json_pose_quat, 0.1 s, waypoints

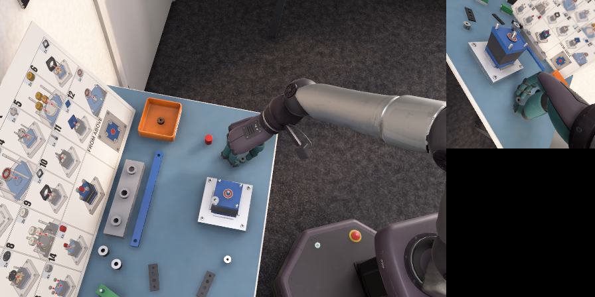R 392 -347 17, 0 0 -100, 100 5 0, 17, tips 15 31 124, 24 63 125, 6 63 125, -10 40 66, -21 39 59. Base. Camera 584 14 925, -15 -40 -91, -97 24 6
{"arm": {"position": [0.392, -0.347, 0.017], "rotation": [0.002, -0.689, -0.725, -0.001], "gripper": 0.017, "thumb": [0.015, 0.031, 0.124], "index": [0.024, 0.063, 0.125], "middle": [0.006, 0.063, 0.125], "ring": [-0.010, 0.040, 0.066], "little": [-0.021, 0.039, 0.059]}, "base": [0.000, 0.000, 0.000]}

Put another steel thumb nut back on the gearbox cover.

{"arm": {"position": [0.392, -0.346, 0.016], "gripper": 0.012, "thumb": [0.015, 0.035, 0.124], "index": [0.024, 0.059, 0.125], "middle": [0.006, 0.058, 0.125], "ring": [-0.010, 0.040, 0.065]}}
